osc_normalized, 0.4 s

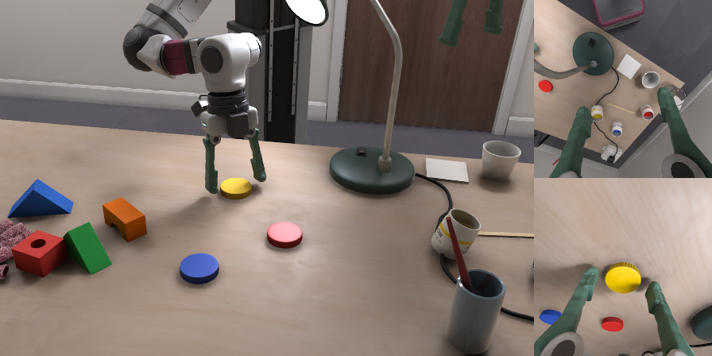R 338 -409 26, 21 -3 -98, 17 99 1, 75. L 521 -77 274, 0 0 -100, 0 100 0, 100. Camera 1047 -880 533, -68 52 -51, 60 80 2

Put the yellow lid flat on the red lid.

[0.002, -0.004, -0.031, 0.000, 0.000, 0.000, 0.16, 0.000, 0.000, 0.000, 0.000, 0.000, 0.000, -1.00]
